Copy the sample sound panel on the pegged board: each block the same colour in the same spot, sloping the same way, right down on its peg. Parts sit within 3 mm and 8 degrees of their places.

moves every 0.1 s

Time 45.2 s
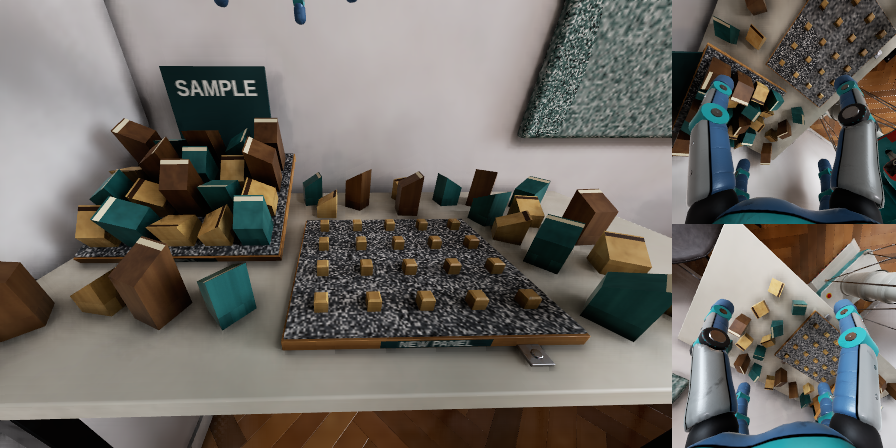C529 R598475301500600499400500509126t500427623i572500623m500572623r428500623e637452249 L488475334500600500600500490126t500573623i573500623m500427623r427500623e428444300 E505529

R500499499 L500498499
R500496499 L500496499
R500489499e500492500 L500489498e500492499
R500480498e500484500 L500480498e500483499
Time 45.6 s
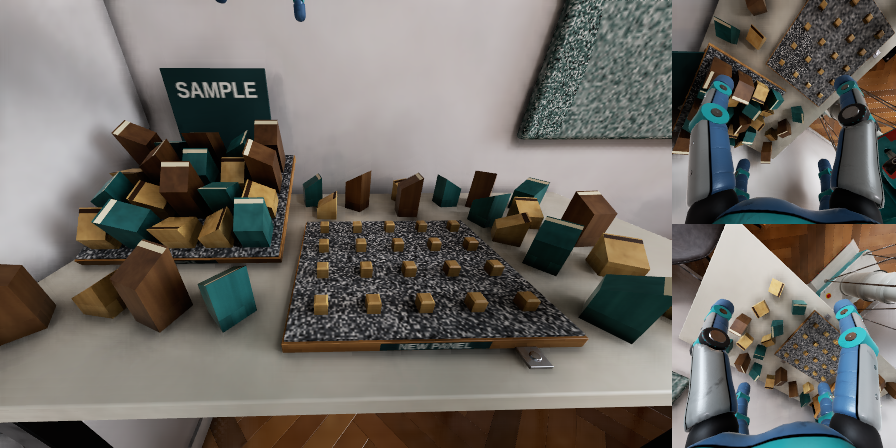C529 R599474301500600499400500509126t500427623i572500623m500572623r428500623e637453249 L488474333500600500600500490126t500573623i573500623m500427623r427500623e428445299 E505529

R499474498e499477499 L500474498e501477498
R499474498e499478500 L500474499e502478498
R500475499e499478500 L500475500e501479499
R500477500e500478500 L500476500e500478499
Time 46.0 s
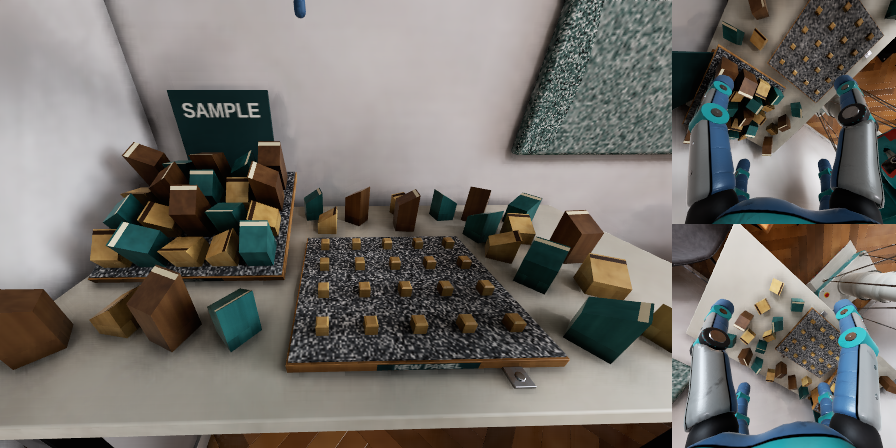C529 R598473301500600499400500509126t500427623i572500623m500572623r428500623e636453249 L488474334500600500600500490126t500573623i573500623m500427623r427500623e429445299 E505529

R500478499e500479500 L500478499e500479499
R500480499e500480499 L500481499e499481500
R500487499e501485498 L500488499e498486500
Le498495500
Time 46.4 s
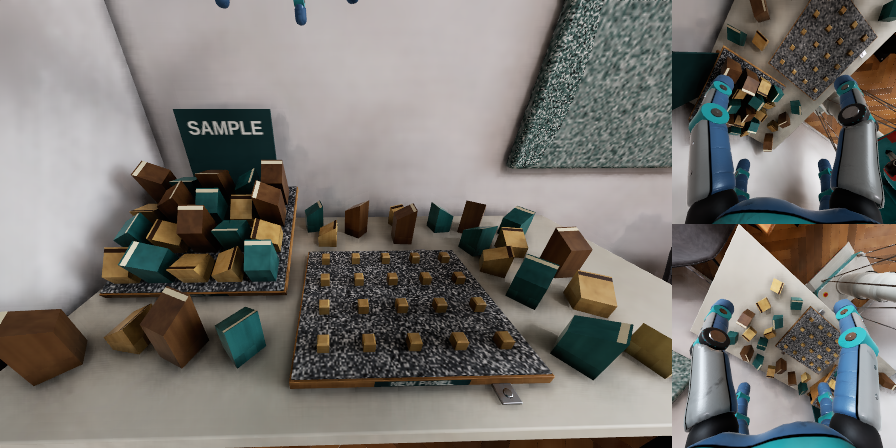C529 R598475301500600499400500509126t500427623i572500623m500572623r428500623e636453249 L488476334500600500600500490126t500573623i573500623m500427623r427500623e429445299 E505529

hold
hold
hold
R500498499
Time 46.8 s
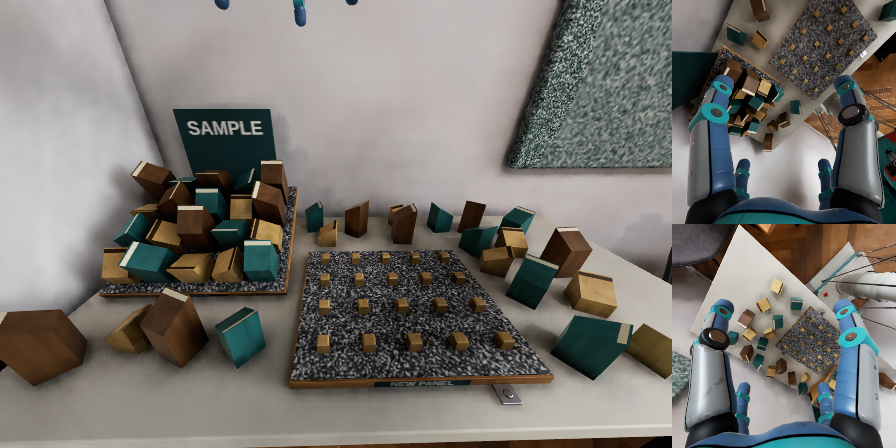C529 R598475301500600499400500509126t500427623i572500623m500572623r428500623e636453248 L488476334500600500600500490126t500573623i573500623m500427623r427500623e429445299 E505529

E493505
E471522
E440546
E414566
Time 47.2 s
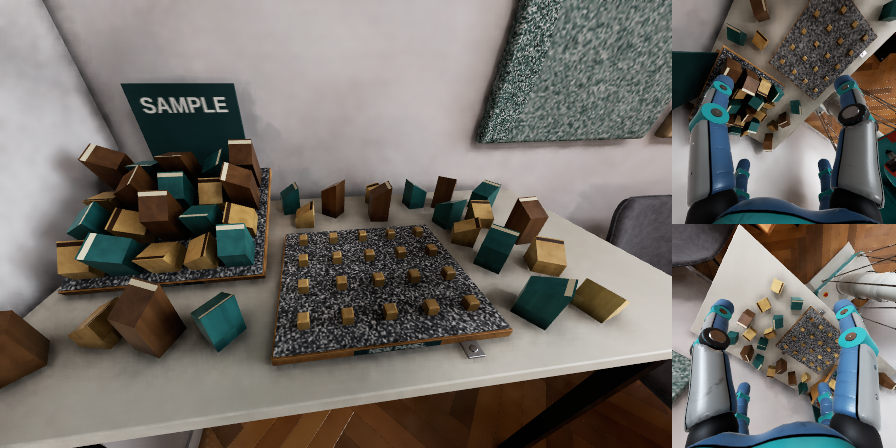C535 R587472315500600499400500495126t500427623i572500623m500572623r428500623e632450268 L473473331500600500600500505126t500573623i573500623m500427623r427500623e419443288 E497535

E404573
E417563
E447540
hold
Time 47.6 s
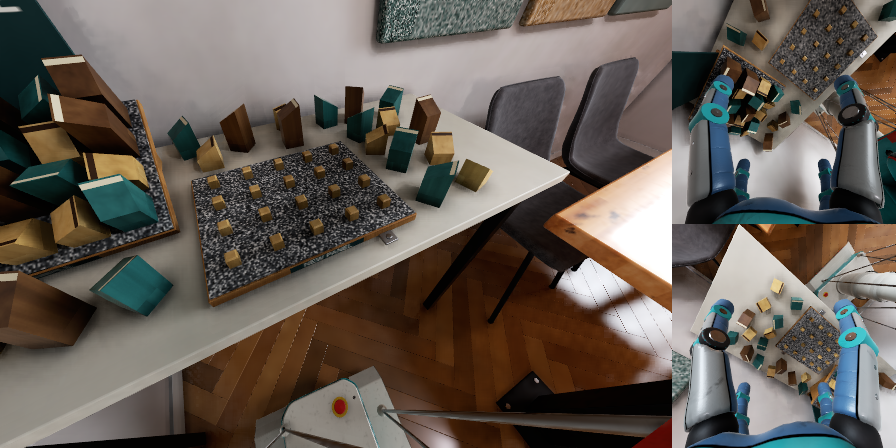C549 R554467340500600499407500463126t500427623i572500623m500572623r428500623e612445310 L441468319500600500593500537126t500573623i573500623m500427623r427500623e404437261 E478549

hold
hold
hold
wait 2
L497495498500504500500e498496497
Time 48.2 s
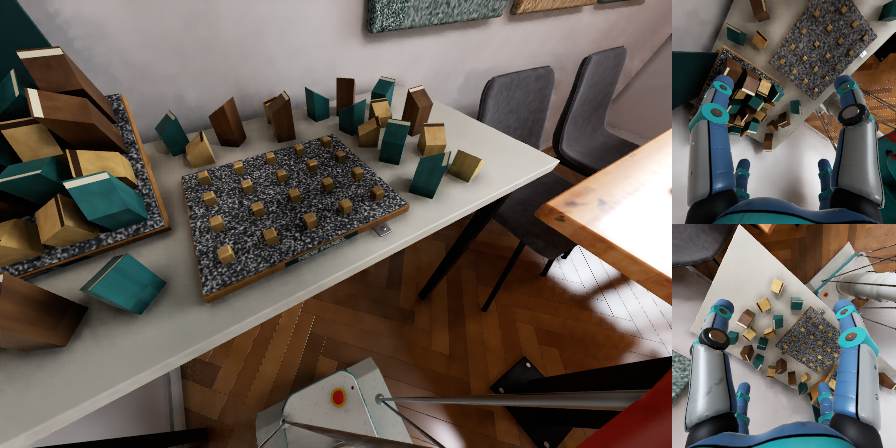C550 R552467341500600499408500461126t500427623i572500623m500572623r428500623e610445312 L440467318500600500592500538126t500573623i573500623m500427623r427500623e404437259 E477550

L493491496500509501500e497488493
L488485493500517501500e495480487
L483480490500526500500e493475483
L478476489500532499500e492474480
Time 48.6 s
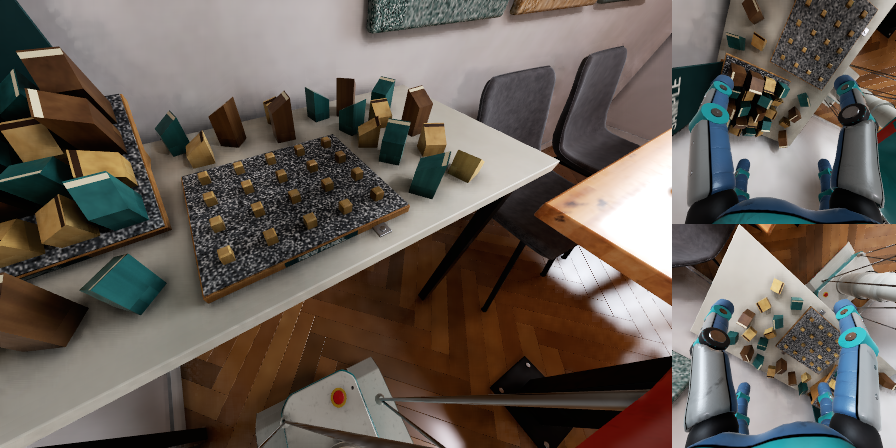C550 R552467341500600499408500461126t500427623i572500623m500572623r428500623e610445312 L434462316500600500599500514126t500573623i573500623m500427623r427500623e402430254 E477550

L476474488500534500500e493476480
L476473488500535500500e495480482
L476473488500535500500e495483483
L477474488500533500500e497485484
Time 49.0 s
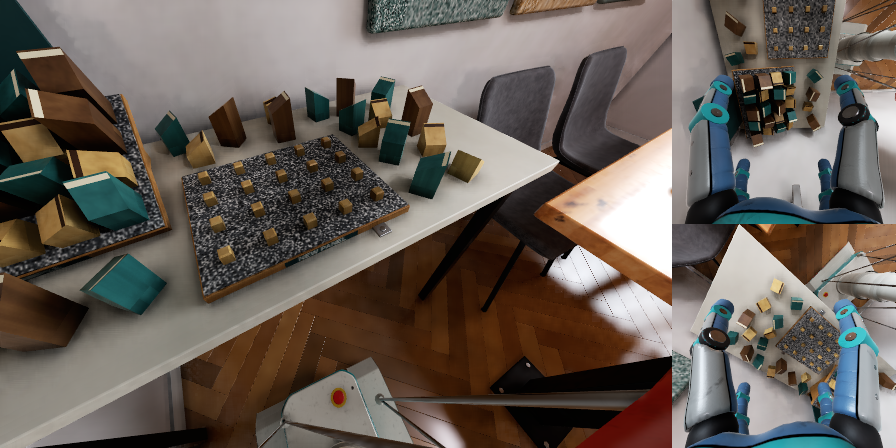C550 R552467341500600499408500461126t500427623i572500623m500572623r428500623e610445312 L424452311500600500593500464126t500573623i573500623m500427623r427500623e399421246 E477550

L480478489500529500500e499486487
L486483492500522500500e500489490
L492489495500514500500e500493494
L497494497500506500500
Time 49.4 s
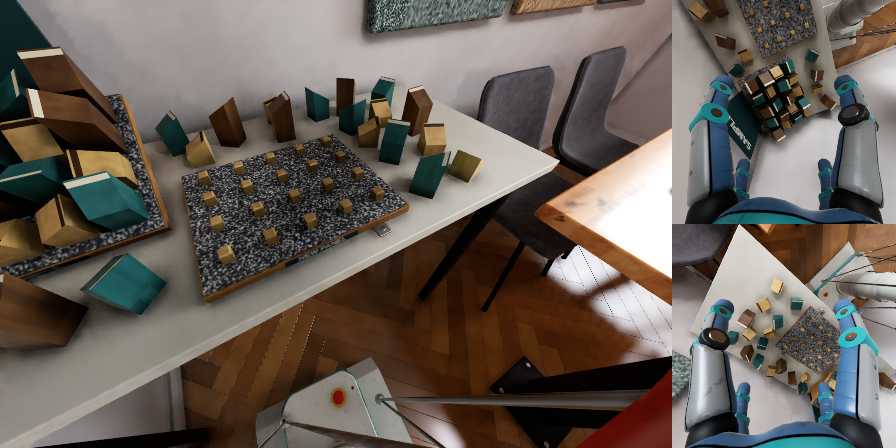C550 R552467341500600499408500461126t500427623i572500623m500572623r428500623e610445312 L417445308500600500577500436126t500573623i573500623m500427623r427500623e399416242 E477550

L499496499
hold
L501498499
hold
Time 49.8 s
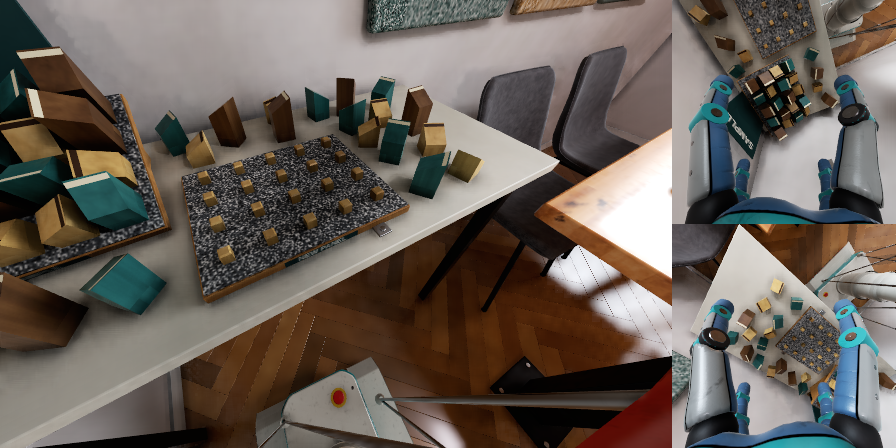C550 R552467341500600499408500461126t500427623i572500623m500572623r428500623e610445312 L417444308500600500576500435126t500573623i573500623m500427623r427500623e399416242 E477550

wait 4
L501497498
hold
hold
hold
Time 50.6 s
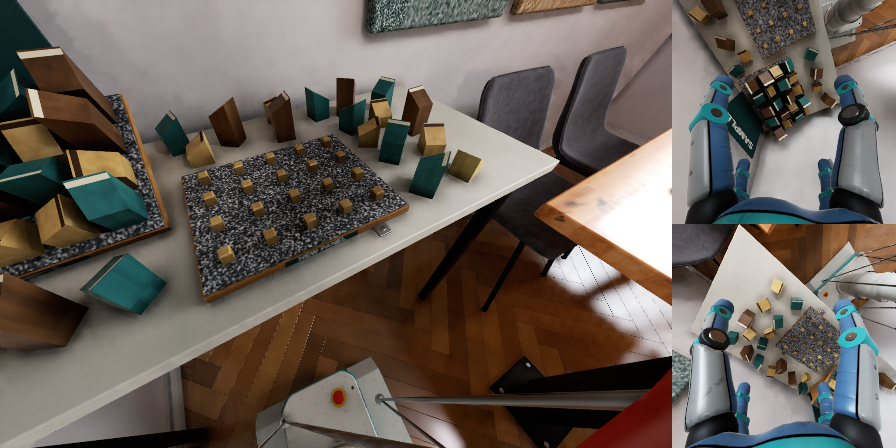C550 R552467341500600499408500461126t500427623i572500623m500572623r428500623e610445312 L417443308500600500576500435126t500573623i573500623m500427623r427500623e399415242 E477550

R501498499500499500500t500504500i496500500m500496500r504500500
R503499499500498500500t500512500i488500500m500488500r512500500e503496497
R506499499500497500500e506494494
R508501499501495500500t500510499i489500499m500489499r511500499e508495493
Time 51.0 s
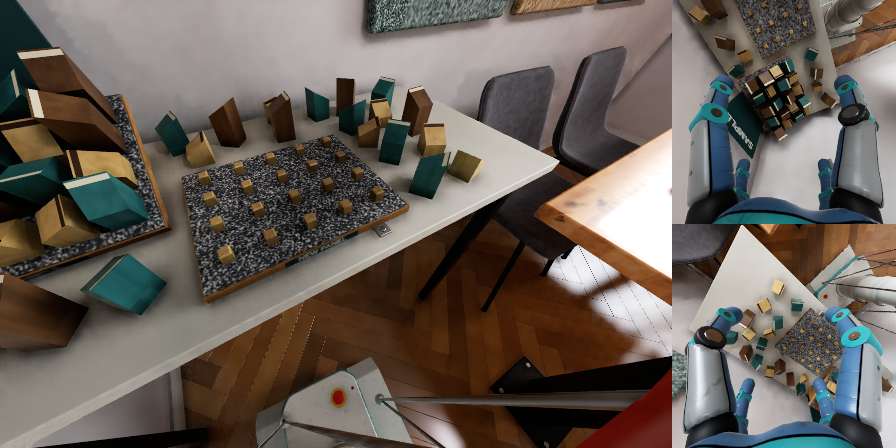C550 R554467341500600499409500458110t500438623i561500624m500561624r439500624e611443311 L417444308500600500576500435126t500573623i573500623m500427623r427500623e399415242 E477550

R508512499501494500500t500507499i490500499m500490499r510500499e511497491
R508525500500494500500t500506500i489500500m500489500r511500500e515501489
R509541500500494500500t500505500i488500500m500488500r512500500
R509552500500494500500t500506500i487500500m500487500r513500500
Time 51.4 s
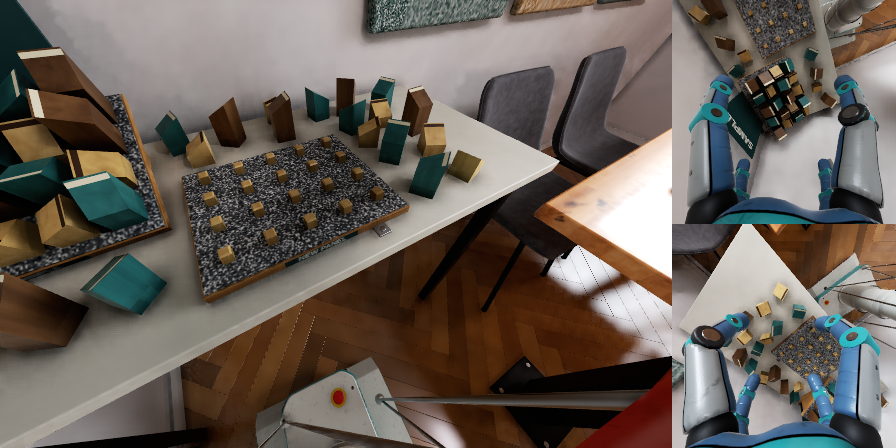C550 R557481341501600499414500450090t500446623i549500623m500549623r451500623e617444307 L417444308500600500576500435126t500573623i573500623m500427623r427500623e399415242 E477550

R509559501500494500500t500507500i488500500m500488500r512500500
R509559501500494500500t500508500i488500500m500488500r512500500
R509560500501494500500t500509500i490500500m500490500r510500500
R509559500501494500500t500509500i495500500m500495500r505500500
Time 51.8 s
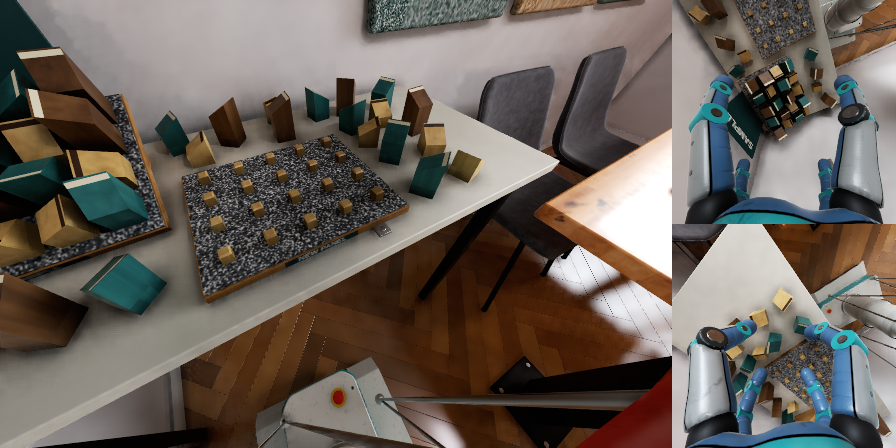C550 R561507341501600500419500442068t500455623i536500623m500536623r464500623e623452304 L417444308500600500576500435126t500573623i573500623m500427623r427500623e399415242 E477550

R509559500500494500500t500510500i496500500m500496500r504500500
R508559500500494501500t500502500i495500499m500495499r505500499
R508560501501494501500t500512498i480500494m500479494r521500494
R509559501501494500500t500505500i499500500m500499500r501500500
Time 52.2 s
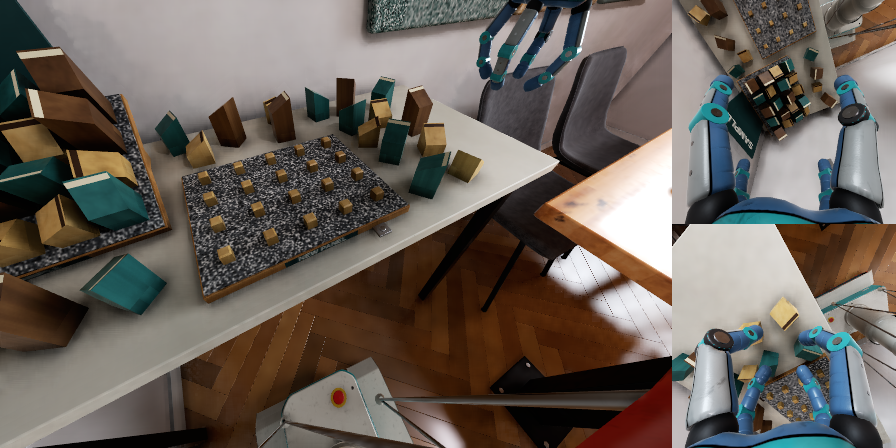C550 R565533342500600500424500435048t500465622i526500621m500526621r474500621e624461304 L417444308500600500576500435126t500573623i573500623m500427623r427500623e399415242 E477550

R508558500500495500500
R506555500500496500500t500500501
R503541500
R501527499501499500500
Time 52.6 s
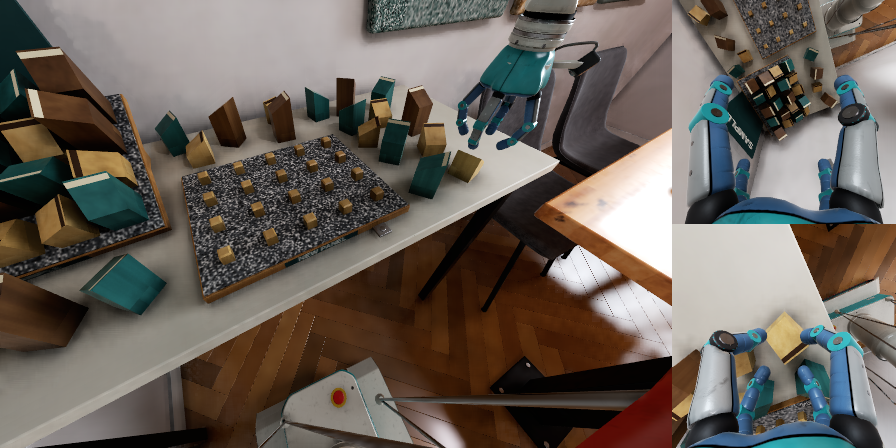C550 R567554342500600499427500431053t500467623i533500623m500533623r467500623e623471305 L417444308500600500576500435126t500573623i573500623m500427623r427500623e399415242 E477550

R501512499
R500503499
R500500499
hold
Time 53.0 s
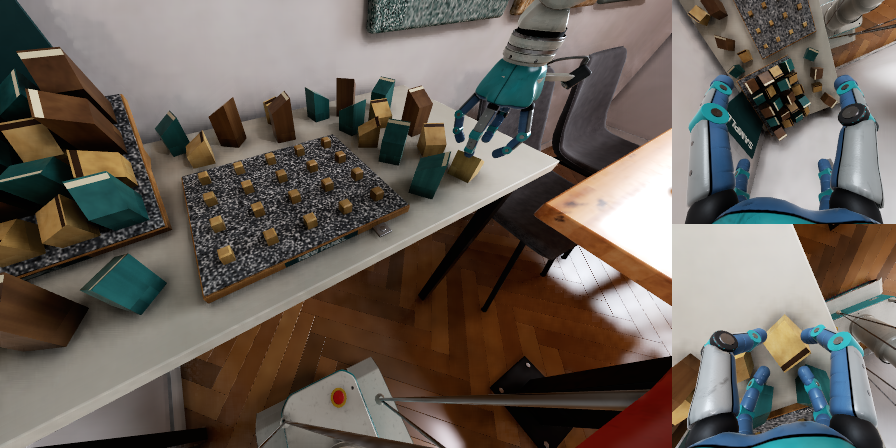C550 R567557342500600500428500431053t500467623i533500623m500533623r467500623e623473306 L417444308500600500576500435126t500573623i573500623m500427623r427500623e399415242 E477550

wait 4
R500497499
hold
hold
hold
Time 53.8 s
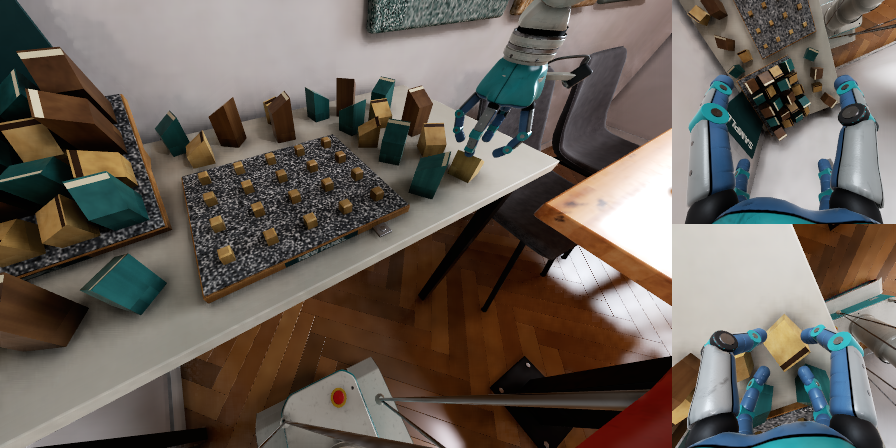C550 R567556341500600500428500431053t500467623i533500623m500533623r467500623e623473306 L417444308500600500576500435126t500573623i573500623m500427623r427500623e399415242 E477550

R500507499
R499517499500499500500
R498522499
R499521500
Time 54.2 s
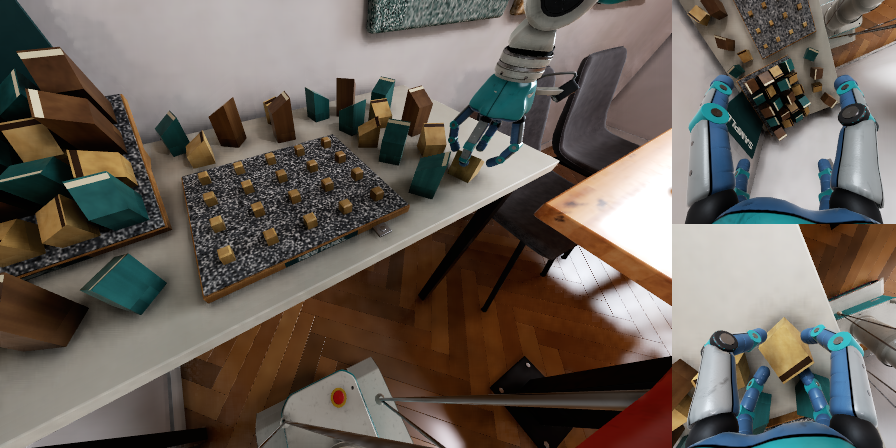C550 R566562341500600500428500430053t500467623i533500623m500533623r467500623e621477306 L417444308500600500576500435126t500573623i573500623m500427623r427500623e399415242 E477550

R500513500
hold
R500499499
hold
Rt500504500i496500500m500496500r504500500
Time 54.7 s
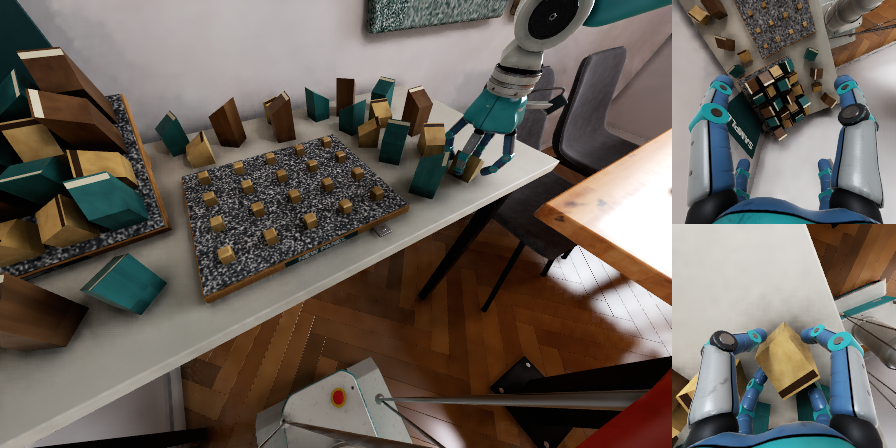C550 R566566341500600500428500430053t500467623i533500623m500533623r467500623e621479307 L417444308500600500576500435126t500573623i573500623m500427623r427500623e399415242 E477550

Rt500505500i495500500m500495500r505500500
R500499500t500505500
Rt500505500i495500500m500495500r505500500
R500500499t500501500i499500500m500499500r501500500
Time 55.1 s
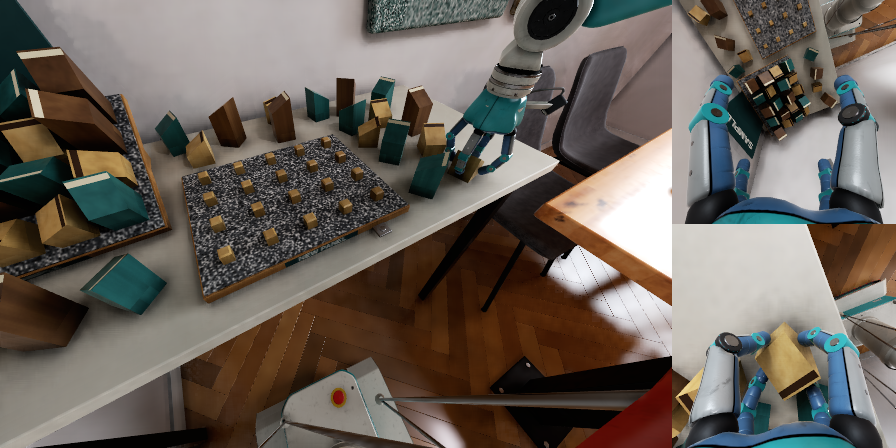C550 R566566341500600500428500430042t500472623i528500623m500528623r472500623e621479307 L417444308500600500576500435126t500573623i573500623m500427623r427500623e399415242 E477550

Rt500510496i486500495m500486495r514500495
Rt500520490i471500485m500471485r528500485
R500498500t500527485i463500477m500463477r537500477
R501495500t500525487m500465479r535500479
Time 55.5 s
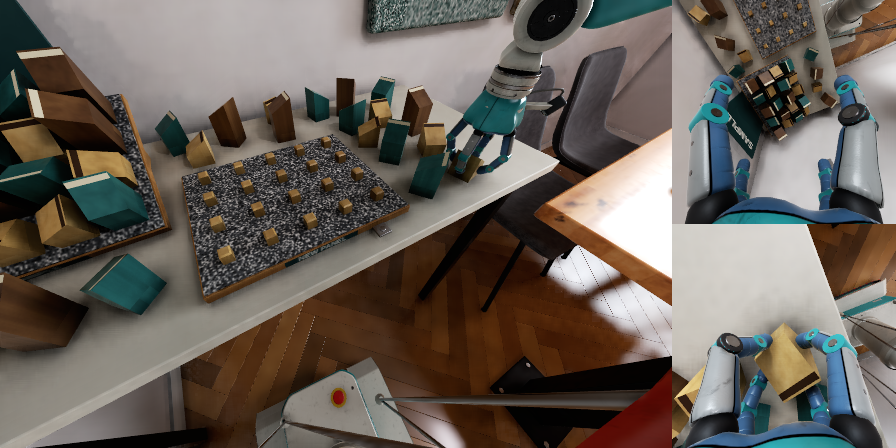C550 R566566341500600500428500430038t500475622i526500622m500526622r475500622e621480307 L417444308500600500576500435126t500573623i573500623m500427623r427500623e399415242 E477550

R501485499t500525487i465500479m500465479
R499473498
R495457496500497500500
R488447493500493500500
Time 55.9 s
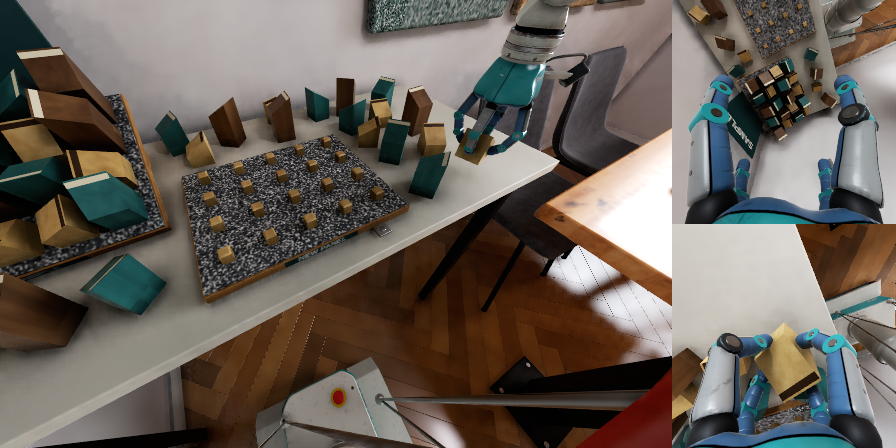C550 R565553341500600500430500428037t500475622i526500622m500526622r475500622e622474306 L417444308500600500576500435126t500573623i573500623m500427623r427500623e399415242 E477550

R473454486500486500500e494481507
R457468478500479500500t500524487i466500479m500466479r533500480
R445483472500473499500
R441494470500470499500
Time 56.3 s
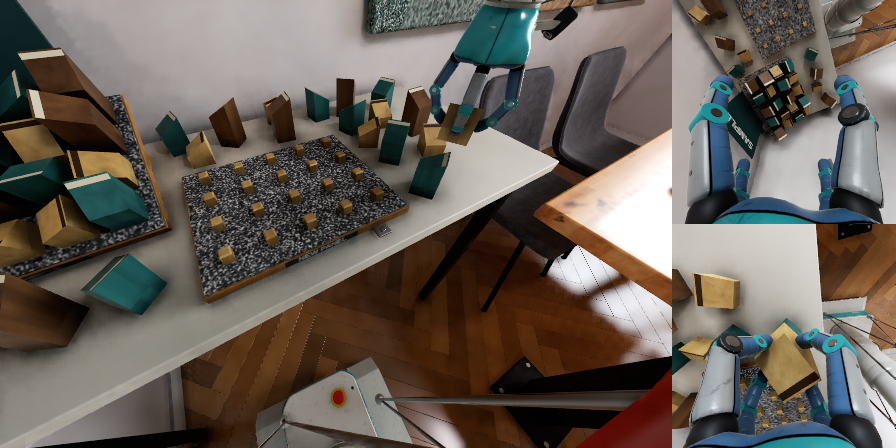C550 R545542331500600500458500409037t500475622i526500622m500526622r475500622e616471311 L417444308500600500576500435126t500573623i573500623m500427623r427500623e399415242 E477550

R439499468500469500500
R439499469500469500500
R438498468500469500500e442515522
R438499468500469500500e438511518
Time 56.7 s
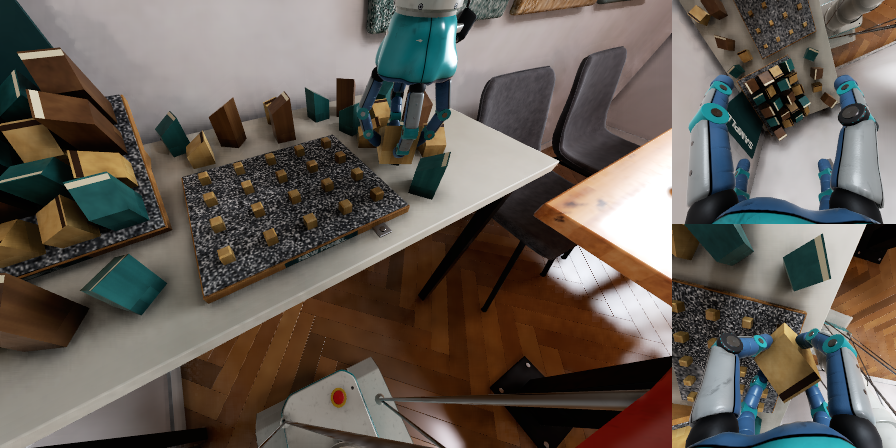C550 R519542318500600500503500400037t500475622i526500622m500526622r475500622e594479322 L417444308500600500576500435126t500573623i573500623m500427623r427500623e399415242 E477550

R439500469500469500500e435509513
R441504470500470500500
R450516474500475500500
R461527480500481500500
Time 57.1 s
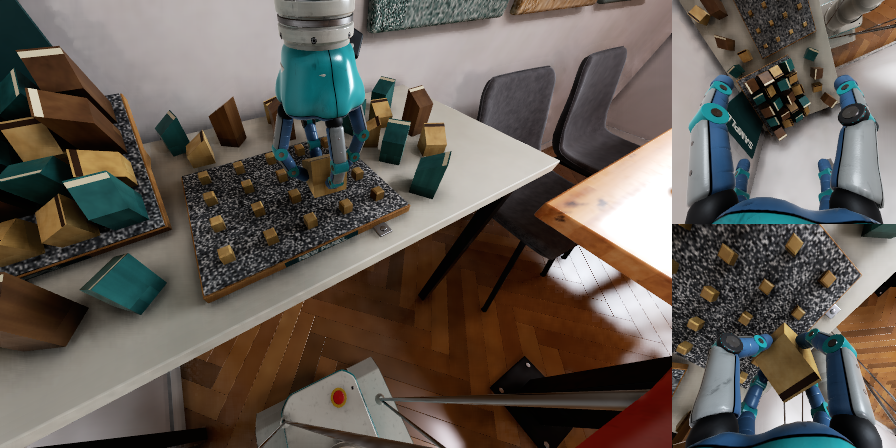C550 R496546306500600500542500409037t500475622i526500622m500526622r475500622e568483325 L417443308500600500576500435126t500573623i573500623m500427623r427500623e399415242 E477550

R477528488500489501500
R491522494500495501500
R499512498
R500504499
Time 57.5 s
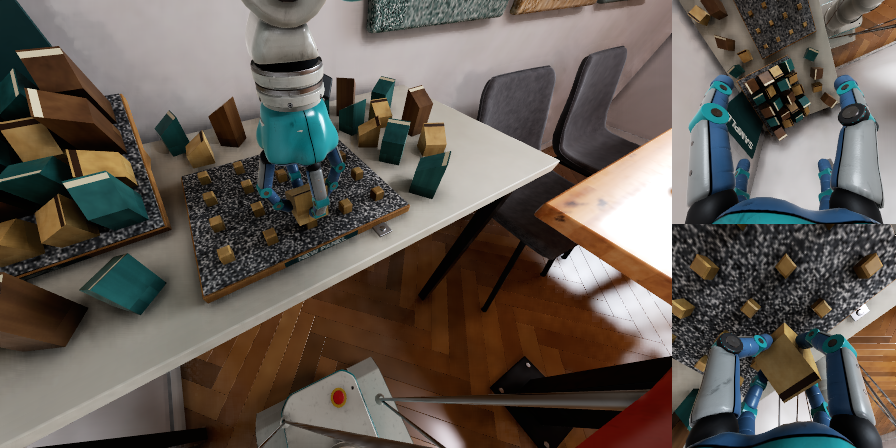C550 R492555304500600500549500413037t500475622i526500622m500526622r475500622e560489323 L417443308500600500576500435126t500573623i573500623m500427623r427500623e399415242 E477550

R500500499
hold
R501499500
hold
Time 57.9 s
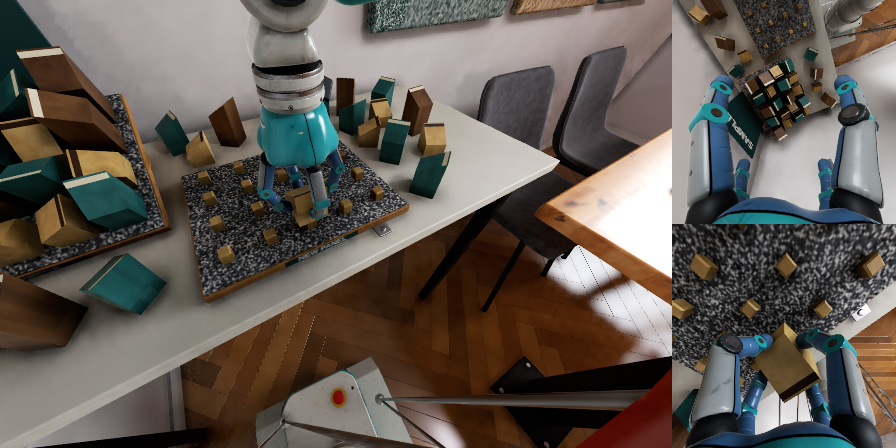C550 R492555304500600500549500413037t500475622i526500622m500526622r475500622e561489323 L417443308500600500576500435126t500573623i573500623m500427623r427500623e399415242 E477550

hold
hold
R501501498
R502504498
R502507498
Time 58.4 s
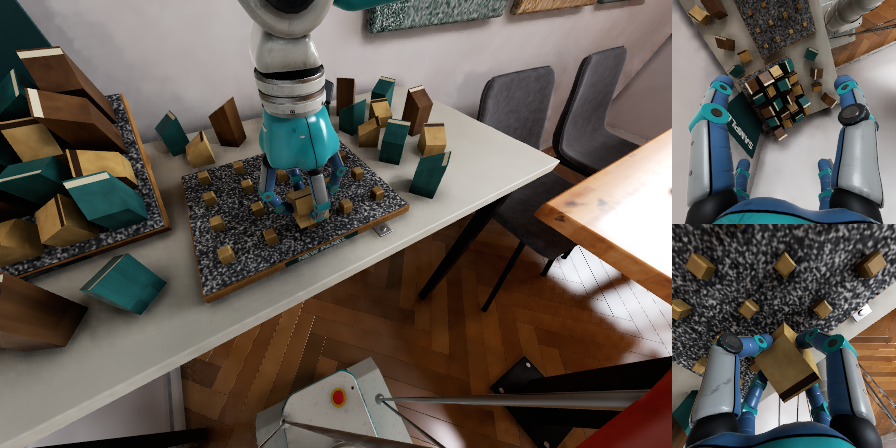C550 R492556304500600500548500413037t500475622i526500622m500526622r475500622e561490323 L417443308500600500576500435126t500573623i573500623m500427623r427500623e399415242 E477550

R501508499
R501509499
R501509500
R500508500
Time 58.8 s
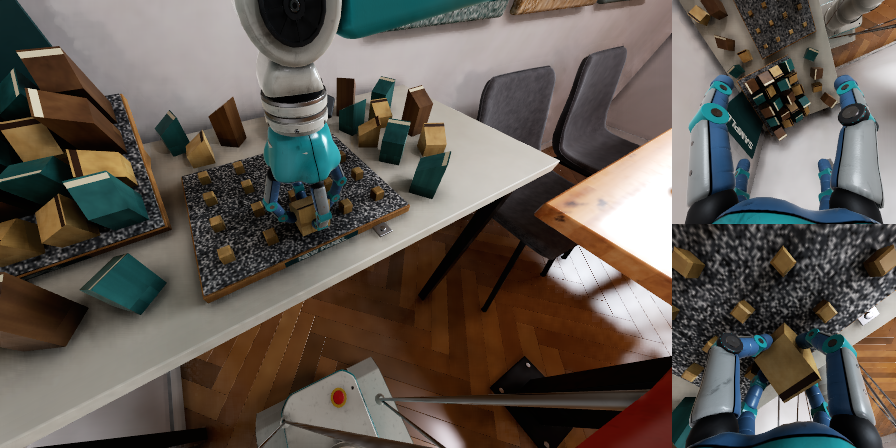C550 R492560304500600500549500413037t500475622i526500622m500526622r475500622e561492322 L417443308500600500576500435126t500573623i573500623m500427623r427500623e399415242 E477550

R500505500
R501502500
hold
hold
Rt500513495i480500492m500480492r519500492
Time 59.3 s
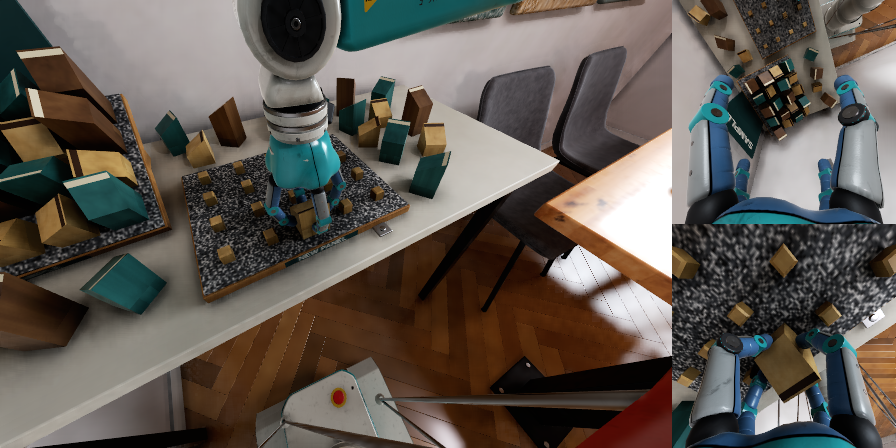C550 R492562304500600500549500413037t500475622i526500622m500526622r475500622e561493322 L417443308500600500576500435126t500573623i573500623m500427623r427500623e399415242 E477550

R501499500t500500501i499500500m500499500r501500500
R501498500t500498500i501500500m500501500r499500500
R501496500t500497500i502500500m500502500r498500500
R500487499t500497499i503500500m500503500r497500500
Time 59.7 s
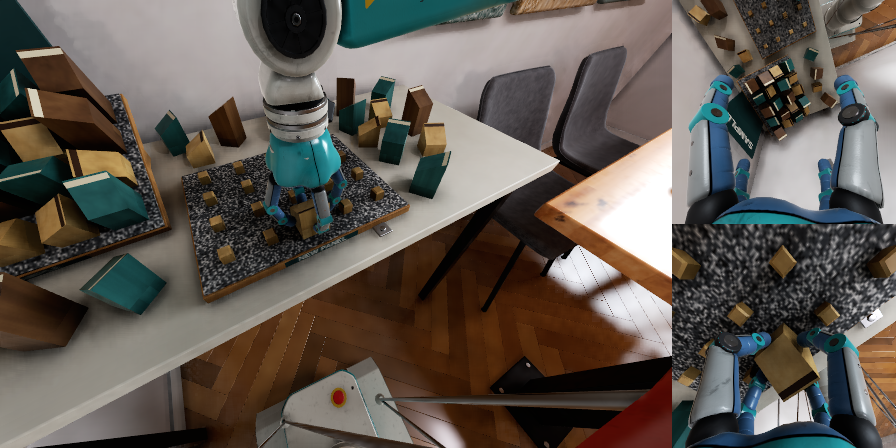C550 R492561304500600500548500413043t500472622i528500622m500528623r471500623e561493322 L417443308500600500576500435126t500573623i573500623m500427623r427500623e399415242 E477550

R501475500
R504463503500501500500
R511459508499502500500t500499500i502500500m500502500r498500500
R524471521500505500500t500498501i502500500m500502500r498500500
